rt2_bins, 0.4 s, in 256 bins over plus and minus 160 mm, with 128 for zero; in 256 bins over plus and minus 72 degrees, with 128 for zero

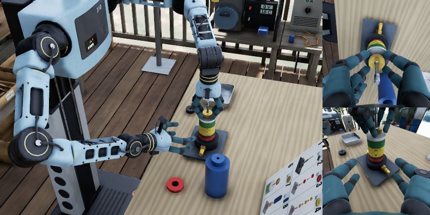R 439 -73 114, 52 78 -36, 83 -55 0, 74, tips 18 -45 131, 19 45 131, -19 45 131, -19 -45 131. L 502 22 159, 0 0 -100, 98 18 0, 27, tips 19 22 131, 19 -22 131, -19 -21 131, -19 21 131. Base. Camera 739 -1009 1017, -29 73 -62, 94 34 -4

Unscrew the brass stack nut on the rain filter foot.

0 128 128 128 128 128 128 86 128 128 128 128 128 128 128 128 128 128 128 128 128 128 128 128 128 109 193 128 128 128 128 128 128 128 128 128 128 128 128 128 128 128
